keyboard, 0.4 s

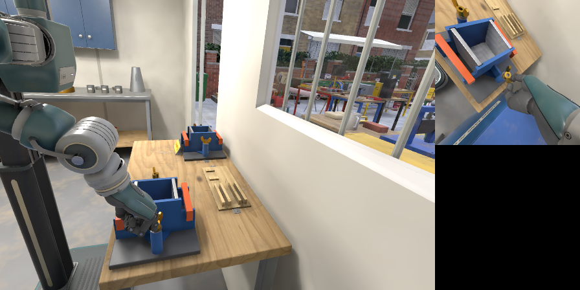R -173 355 336, -28 94 -19, 78 34 52, 0, tips 32 78 94, 28 116 118, 5 40 64, -10 38 59, -22 37 54. Base. Camera 478, 2 38 93, 100 -6 0

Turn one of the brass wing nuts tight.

> w32 index -2 -2 1 B 0 0 -0.1
